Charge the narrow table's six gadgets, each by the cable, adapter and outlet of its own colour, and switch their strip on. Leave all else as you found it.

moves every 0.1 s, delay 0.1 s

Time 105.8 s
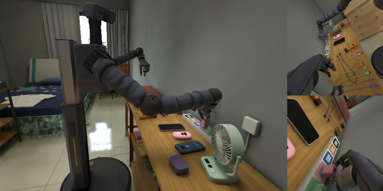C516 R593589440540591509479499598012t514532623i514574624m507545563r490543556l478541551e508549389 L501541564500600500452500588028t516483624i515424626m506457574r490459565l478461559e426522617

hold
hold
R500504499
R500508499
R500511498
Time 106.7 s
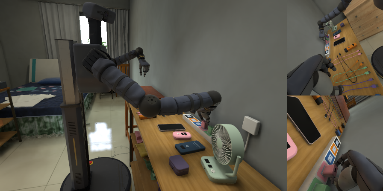C516 R593591440541591510479498598012t512533622i514575624m507545563r490543556l478541551e508550389 L501541564500600500452500588028t516483624i515424626m506457574r490459565l478461559e426522617

hold
Rt504520493i506465490
Rt499500500i500499500
Rt499499500i499502500
Rt499499499i498504499
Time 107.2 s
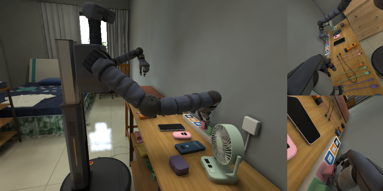C516 R593592440540591510479499598015t512530623i515576625m507545563r490543556l478541551e508550389 L501541564500600500452500588028t516483624i515424626m506457574r490459565l478461559e426522617

Ri499501500
hold
R499493500t503496502i501498501m499499511r500497510l501498508
R499482500t504505500i502489499m499499510r500497509l501498507e502491494
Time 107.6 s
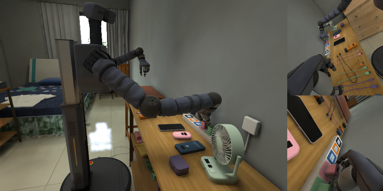C516 R593593439540591509479499598017t512530622i514578625m507545563r490543556l478541551e508550389 L501541564500600500452500588028t516483624i515424626m506457574r490459565l478461559e426522617

R501477497497501500500t504515497i503480497m500499505r500499505l501499503
R501482492492501499500t503519494i503478495m500500497r500500497l500500498
R500491490489500499500t500487502i500502501m500500502r500500502l500500502
R500498491490500500500t499480504m500500502r500500502l500499503
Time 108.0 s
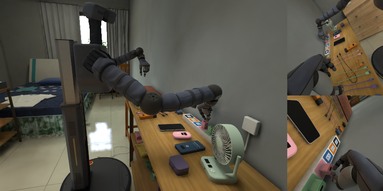C516 R593585437541591500480509598000t516541620i517559622m506543569r491540562l479539556e509545386 L501541564500600500452500588028t516483624i515424626m506457574r490459565l478461559e426522617

R500505494493500500500m500501503r500500502
R500511497i499505501m500500502r500500502
R499515499
R498518500
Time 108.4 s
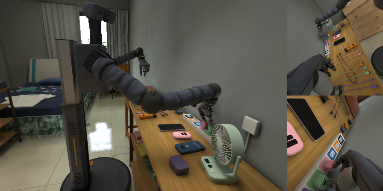C516 R593587435542591495480515597021t515521624i515571625m506544573r491540565l479539559e509545386 L501541564500600500452500588028t516483624i515424626m506457574r490459565l478461559e426522617

R498523499
R499527498498500502500i501505501
R499526496
R499526495i501508502
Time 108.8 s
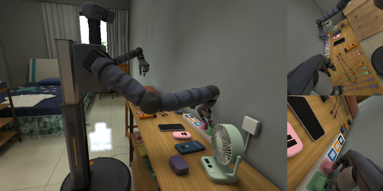C516 R593589436543590497480513597019t515521624i515567623m506543574r491540566l479539559e509546387 L500541564501600500452501588028t516483624i515424626m506457574r490459565l478461559e426522617

Ri501509503
Ri501511503
Ri501512503
R499520495i501513503 L511505494500501499500i500501500
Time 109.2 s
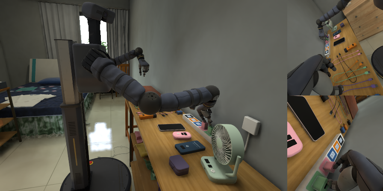C516 R593589436543590497480512597020t515521624i515568624m506543574r491540566l479539559e508546387 L500541564501600500452501588028t516483624i515424626m506457574r490459565l478461559e426522617

R499510495i501513503 L521513485501501497500
R498495496i502513503 L530519477502502495500
R497476498498500503500i502512502 L535522472503502494500
R487461501500502504500 L535524471503502493500
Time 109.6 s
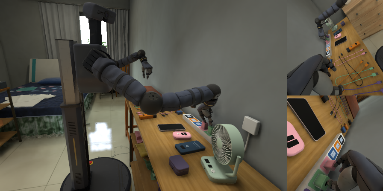C516 R593587434541591495480515597025t515521624i515578627m506543574r491540566l479539559e509545386 L510547557506600502454501589027t516483624i515424626m506457574r490459565l478461559e433528616

R472458500502504506500i500497499 L533525472503502492500e533520485
R461465498503506508500i499492499 L533525472503503491500
R457471497503506508500i499491499e482491472 L535525470503503491500
R455474498503506509500e480490472 L536526470503502492500
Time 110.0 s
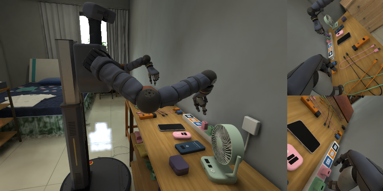C516 R578569434531595495487510599024t515521624i515575626m506543574r491540566l479539559e504540375 L527559544518598506458502591027t516483624i515424626m506457574r490459565l478461559e451540607

R454475498504506509500 L536526471503502492500
R454474499504506509500 L535526472503502492500
R453474499503506509500 L535526471503502492500
R454474498503506509500 L535525471503502492500
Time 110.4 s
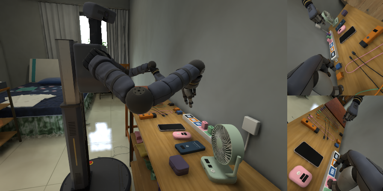C516 R558558433519598497495504600022t515521624i515573626m506543574r491540566l479539559e495535365 L543570531528595510461502592027t516483624i515424626m506457574r490459565l478461559e464548597

R454474498503506509500 L535526471503503492500
R454474498502507509500 L535526472504503492500
R454474498502507509500 L536526472504502492500
R459476498502506508500 L535526472503502492500
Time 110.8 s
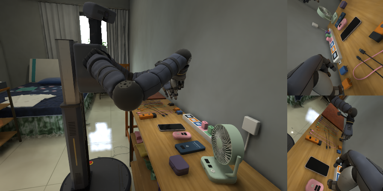C516 R540549432509600498503502600022t515521624i515573626m506543574r491540566l479539559e488530358 L557580521538592513465501594027t516483624i515424626m506457574r490459565l478461559e471552588

R466481499502505507500 L534526472503502492500
R477487500501503505500 L528526478503501493500
R490494500501501503500 L518524487502501496500
L509519495
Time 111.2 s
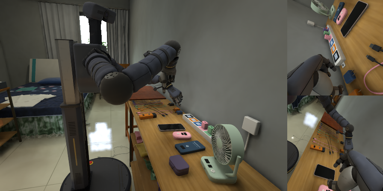C516 R527541432500600500509500600022t515521624i515573626m506543574r491540566l479539559e481523352 L570591510547587516467500595027t516483624i515424626m506457574r490459565l478461559e480557573

L503509499500500499500
L500502500
hold
hold
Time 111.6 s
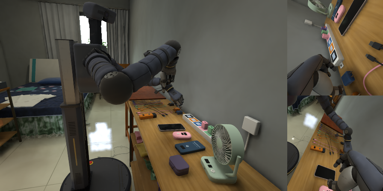C516 R527541432500600500509500600022t515521624i515573626m506543574r491540566l479539559e481523352 L571593509547587516468500595027t516483624i515424626m506457574r490459565l478461559e480557572

R500500500 L500514502500502500500
L499527503500504500500
L499529502500504500500
L500521500
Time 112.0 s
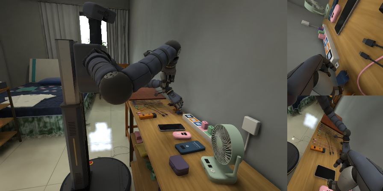C516 R527541432500600500509500600022t515521624i515573626m506543574r491540566l479539559e481523352 L571601510548587515471500596027t516483624i515424626m506457574r490459565l478461559e479559572

L500511500
L499504500
hold
hold
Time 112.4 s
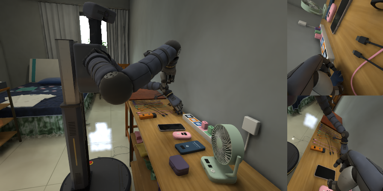C516 R527541432500600500509500600022t515521624i515573626m506543574r491540566l479539559e481523352 L571605510548586514472500596027t516483624i515424626m506457574r490459565l478461559e478561571

Rt500497500i500503499 Lt499496500i500505500
Lt499495500i500506500
Rt500497500i500503500 Li500506500
Lt500496500i500506500
Lt500496500i500506500
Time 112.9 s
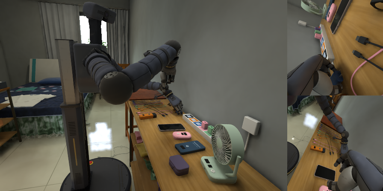C516 R527541432500600500509500600027t515518624i515576625m506543574r491540566l479539559e481523352 L571605510548587514472500596020t515478624i515430626m506457574r490459565l478461559e478561571

Li500502500
Lt501493499i501509498m500500499
Lt501485496i502517495m500500497r500500497l501500498
L500498500t502478494i503524492
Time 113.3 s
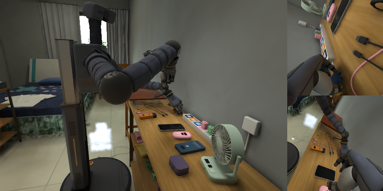C516 R527541432500600500509500600027t515518624i515577626m506543574r491540566l479539559e481523352 L571605510548587514472500596017t515477624i515433626m507456573r490459565l479461559e478561571

L500490500m500500497l501500497
L498481498500500499500t502476493i504524492m500500497r500500497
L490477488501501493500i504523492m500500497l501500498
L480478477503501488500m500500497r500500497l500500498
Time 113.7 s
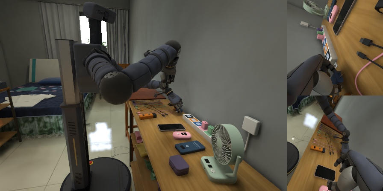C516 R527542432500600500509500600027t515518624i515577626m506543574r491540566l479539559e481523352 L571600509550586514472500596017t515476624i515434625m507456570r490459562l479461556e478560572

L472482469504502484500
L470484465504502483500m500500497r500499497l500500498
L469486463504502482500
R501501502 L469486463504502482500m500500497r500499497l500499498
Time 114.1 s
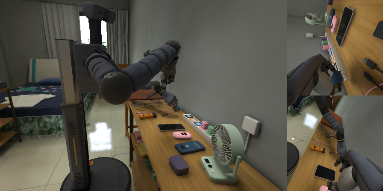C516 R527541432500600500509500600027t515518624i515577626m506543574r491540566l479539559e481523352 L560591496568571517475501597016t515476624i515433625m507456567r490459559l479460554e472566571

R506508513499496503500 L469487464504502482500
R512517527499492507500 L469487465504502482500m500499498r500499498l500499498
R517524538499490510500e546529538 L470487465504501482500
R520527542499489510500 L471487465504501482500
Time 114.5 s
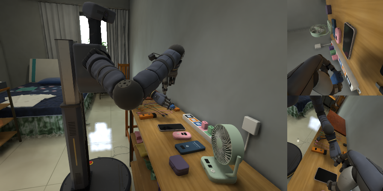C516 R531548441491600499500501600027t515517624i515576626m506543574r491540566l479539559e494532362 L546584478586547519478501598017t515476624i515433625m507456564r490458556l478459551e462579560

R519527543499488510500 L470487464505501482500
R517527542499489510500 L470487465505501482500
R515523536500491509500 L475489470504501485500
R512518528500493507500 L482492478503501489500
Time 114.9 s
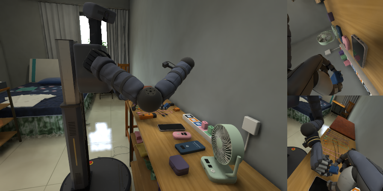C516 R538559459476597495483501599027t515517624i515576626m506543574r491540566l479539559e509541383 L534578464595523520479500598017t515476624i515433625m507455564r490458556l478459551e454586548

R507510515500496503500 L490495488502501493500
R502503505
R500499500501500500500
hold
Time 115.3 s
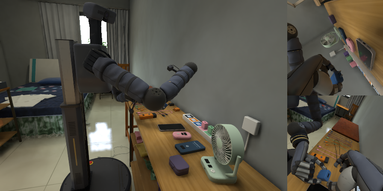C516 R540561463473596494479501598027t515517624i515576626m506543574r491540566l479539559e511542388 L531577460597517520480500598017t515476624i515433625m507455564r490458556l478459551e452587546

hold
R496513499500501500500
R492525499 L500500500
R491526498
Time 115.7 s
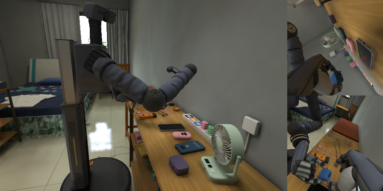C516 R538567462473596495480500598027t515517624i515576626m506543574r491540566l479539559e509545386 L532577461597517520480500598017t515476624i515433625m507455564r490458556l478459551e452587546

R494520499
R497512500
hold
hold
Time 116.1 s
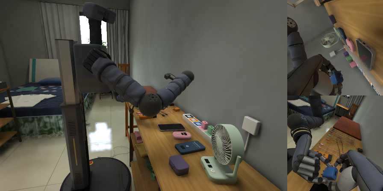C516 R537572462473596495480500598027t515517624i515576626m506543574r491540566l479539559e507547385 L532577460597517520480500598017t515476624i515433625m507455564r490458556l478459551e452587546

hold
Rt500505500i500494500
hold
Rt500505500i500494500
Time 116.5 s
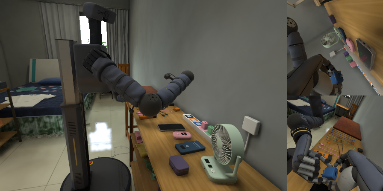C516 R537572462473596495480500598022t515521624i515572626m506543574r491540566l479539559e507547385 L532577460597517520480500598017t515476624i515433625m507455564r490458556l478459551e452587546

Rt500504500i500494500
Rt500499500i500494500 Lt501477493m500500499r499499500l500499500
Ri500494500
Rt501510498i501489497
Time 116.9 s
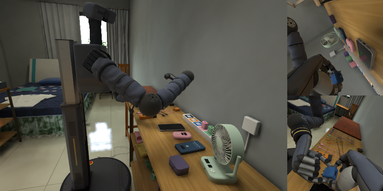C516 R537572462473596495480500598020t515521624i515568626m506543574r491540566l479539559e507547385 L532577460597517520480500598017t515476624i515433625m507455563r490457556l478459551e452587546

Rt503531491i505471488m500500497r499500498l500501498
Rt505547479i508457475r500500497l501500497
Rt506550474i506454470m500500497l501501497
Ri500455471m500500497r500500497l501501497
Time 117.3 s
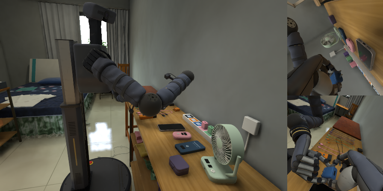C516 R537572462473596495481500598015t514524624i519566625m506543571r490540563l479539557e507547385 L532577461597517520480500598016t514475624i515432626m507455563r490457556l478458551e452587545

Rt508549474i506454471m500500497r500500497
Rt509546476m500500497l500500498
Ri509451470m500500497r500500497l500500498
hold
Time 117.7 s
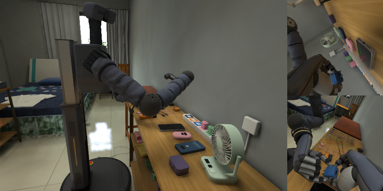C516 R536572462473596494480500598014t514527623i516569625m506544567r490540560l479540554e507547385 L532577461597517520480500598017t515476624i515433625m507455563r490457556l478458551e452587546

R503496501m500500497r500501497l500501498 Lt500488498i502512497
R508490501501501498500 Lt500499500i500499500
R519489499502501493500 L494500498t500501500i500498500
R533494496502500487500m500501498r499501498l500501499 L483500496t502502500i500497500
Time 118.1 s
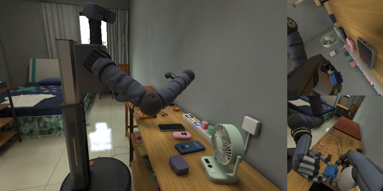C516 R540570462477597496481499598014t516528623i515570625m506544565r491541558l479541552e508546385 L531576460597517520480500598019t513478624i515432626m507455563r490457556l478458551e452587546

R540501494503500484500t505543477l500501499 L480494504498499503500t501504500i500494500m500500501r500500501l500500501
R543505493503500482500 L485487520496499508500t501506500i500492500m500501506r500502503l501502503
R545506492503500481500t505541478i511447469m500501499r500502499 L496484535495499513500t500504500m500502507r500502506l501503504e506493526
R545506493503500481500 L506483545494499516500m500502508r500501504l501502505e514487534
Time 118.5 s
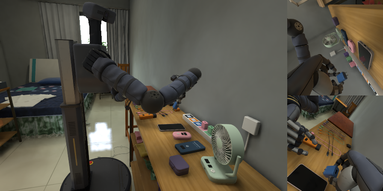C516 R559571459501600500480500598014t517529623i515571624m506545563r490542556l478542551e510544387 L525573468594528519479502598027t515482624i515425625m507457567r490459559l478460554e450587551

R545507493504500481500 L512483549493498517500m499500506r500500503l500501504e516484537
R545507492504500481500 L512483550493498517500r500500502l500500503
R544509492503500481500 L510483550493498517500m500499502r500500502
R542511493503500482500 L507483551493498517500r500500502l501500502
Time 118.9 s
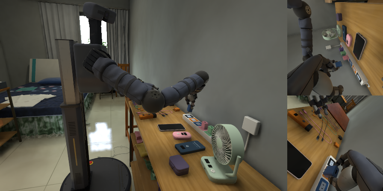C516 R577574456525597505480500598014t517529623i515571624m506545563r490543556l478542551e510544388 L529567486585549517476507597028t515483624i515424625m506457573r490459562l478461558e455581563

R532517495502500486500 L504483551494498518500m500500501r500500502
R517523497501500493500t504541478 L501483551494498518500r500500502
R505524500e497507502 L497482550494497518500
R500520500e497505500 L493483550494497518500r500501501
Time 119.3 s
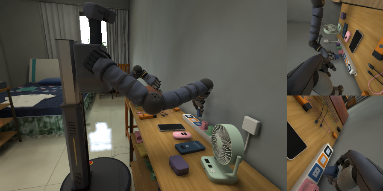C516 R589582455540591508480500598014t517529623i515571624m506545563r490543556l478542551e510547391 L530560508569571514471509595028t515483624i515424625m506457574r490459565l479461559e457570581

R499513499 L490483549494497518500r500501501
R499506500 L487483548494497518500
L484483547495496518500e485476527
L481483546495496518500e483478524
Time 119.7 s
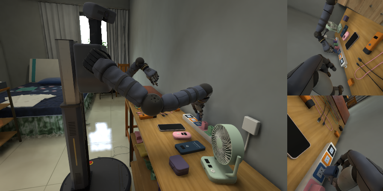C516 R589587455540591508480500598014t516529623i515571624m506545563r490543556l478542551e510549391 L524553529548587510464510593028t515483624i515424625m506457574r490460566l479461559e453558596

L478484545495497518500
L476485544495497518500
Rt503541478 L474486542496496518500
L472487541496496519500
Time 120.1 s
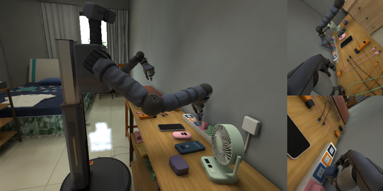C516 R589587455540591508480500598014t516529623i515571624m506545563r490543556l478542551e510549391 L512546550521598504457506590028t515483624i515424625m506457574r490460566l479461559e441546608

L474488537496496517500
L478491530497497514500
L485495519499498510500
L493498508
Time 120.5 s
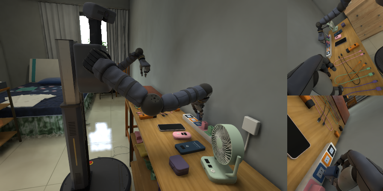C516 R589587455540591508480500598014t513530623i515571625m506545563r490543556l478542551e510549391 L502542562503600500452502588028t515483624i515424625m506457574r490460566l479461559e434540612

L499499502500500502500
hold
hold
R499504501500500499500
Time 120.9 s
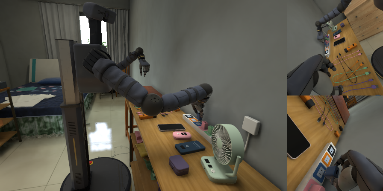C516 R589587455540591508480500598013t512530622i515572625m506545563r490543556l478542551e510549391 L501541563500600500452500588028t515483624i515424625m506457574r490460566l479461559e433538613

R499507502t509540479
R499507502
R500505501
hold
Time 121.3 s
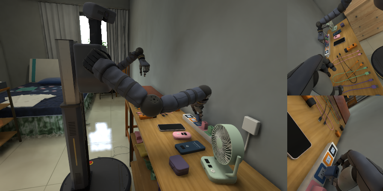C516 R589589455541591508480500598014t514530623i515571625m506545563r490543556l478542551e509550391 L501542563500600500452500588028t515483624i515424625m506457574r490460566l479461559e434538613

R500501499
R500500497
R500500496
R500500496
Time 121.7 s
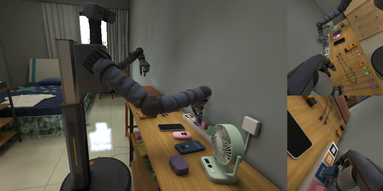C516 R589590455541591508480500598014t514530623i515571625m506545563r490543556l478542551e509550391 L501542563500600500452500588028t515483624i515424625m506457574r490460566l479461559e434538613

hold
R500501500500501500500
R500501502
R500502502
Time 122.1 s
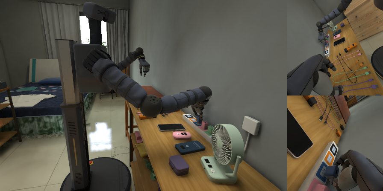C516 R589590454541591508481500598014t514529623i515571625m506545563r490543556l478542551e509551391 L501542563500600500452500588028t515483624i515424625m506457574r490460566l479461559e434538613

R500503501
hold
hold
hold
R499504500
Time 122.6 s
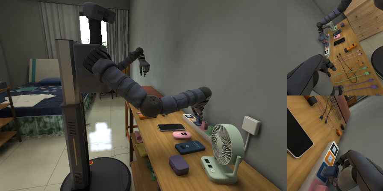C516 R589591454541591507481501598014t514529623i515571624m506545563r490543556l478542551e509551391 L501542563500600500452500588028t515483624i515424625m506457574r490460566l479461559e434538613

R499508500
R500511499
R500513499
hold
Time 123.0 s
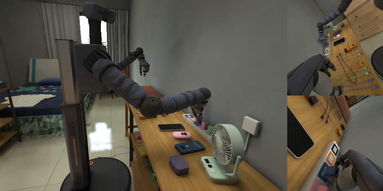C516 R589592454541591508481500598014t513530623i515571624m506545563r490543556l478542551e508551391 L501541563500600500452500588028t515483624i515424625m506457574r490460566l479461559e434538613

R500508499
hold
hold
Rt505522492i505469490
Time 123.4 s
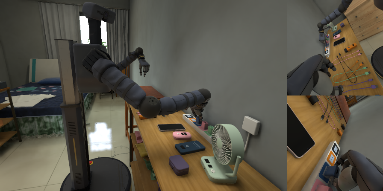C516 R589593454541591508481500598013t512530622i515572624m506545563r490543556l478542551e508552391 L500542563500600500452500588028t515483624i515424625m506457574r490460566l479461559e434538613

Rt500499500i500499500
Rt500499500i500502500
Rt500499500i499504500
hold
